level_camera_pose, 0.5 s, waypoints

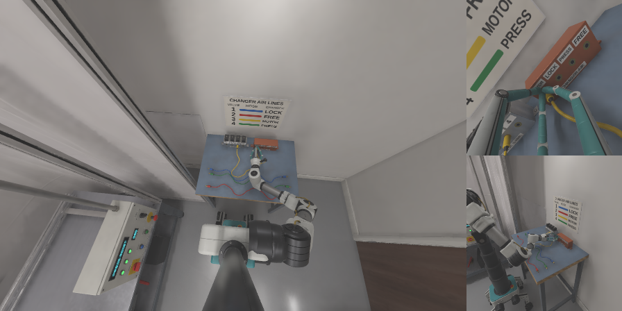R 186 1099 619, 15 30 94, 14 94 -32, 3, tips 0 -13 199, 6 -2 202, -3 -3 197. Base. Camera 1150, 0 89 45, 100 0 0
R547775405515530594514594468003t500500500i500500500m500500500 B500500500

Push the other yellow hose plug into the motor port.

R546776399515530594513594468023t500499500i499523493m493519503
